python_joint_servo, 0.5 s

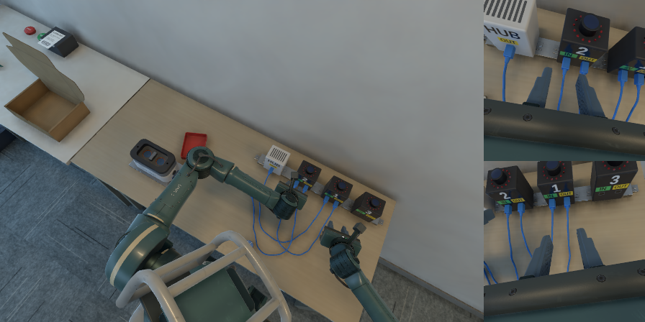R joints 81 67 -83 133 -131 68 61, 472 -217 981, 68 12 -73, 19 -98 1, 36. L joints 85 10 -95 96 -140 87 94, 540 -23 933, 69 5 -72, 7 -100 -1, 36. Torso joints 369. Base. Camera 93 -24 1889, 40 21 -89, 55 -83 5
right.servo_j([1.418, 1.171, -1.449, 2.315, -2.281, 1.185, 1.068])
right.gripper.move(0.036)
left.servo_j([1.480, 0.174, -1.663, 1.674, -2.441, 1.510, 1.638])
left.gripper.move(0.036)
torso.move(0.369)
base.move(0.000, 0.000, 0.000)

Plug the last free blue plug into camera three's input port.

right.servo_j([1.378, 0.798, -1.527, 2.284, -2.441, 1.315, 1.244])
left.servo_j([1.538, 0.590, -1.663, 2.136, -2.427, 1.497, 1.602])
torso.move(0.368)
